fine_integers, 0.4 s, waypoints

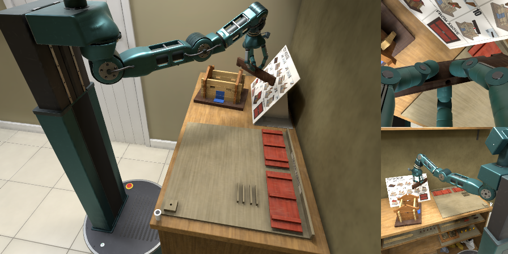R 610 363 259, 24 -12 -96, 24 -95 18, 16, tips 0 -17 152, 14 8 152, -14 8 150. Base. Camera 481 -676 704, -13 77 -62, 99 17 0
61027,36283,25933,29412,3936,3327,1601,0,-1677,15198,1370,791,15201,-1414,817,15018,0,0,0

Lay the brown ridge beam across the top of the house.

49916,48755,24954,27440,11221,4362,100,0,-1430,15102,913,531,14982,-712,473,14695,7,0,2
